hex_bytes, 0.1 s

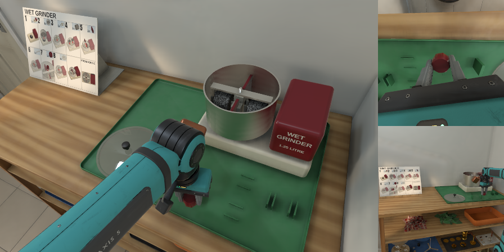R -58 594 280, 1 100 0, -97 0 23, 35. Base. Camera 667, -8 75 66, 99 10 0

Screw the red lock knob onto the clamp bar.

7C47E470C8017FC67FFF8800800800
